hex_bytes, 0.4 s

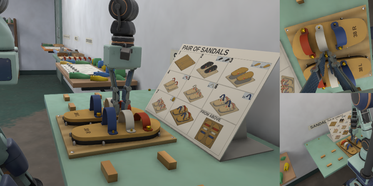R -47 212 689, 0 100 0, -91 0 -42, 11. Base. Camera 283, 1 23 97, 100 -5 0

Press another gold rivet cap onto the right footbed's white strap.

80E80486E80481A816FFF800800800
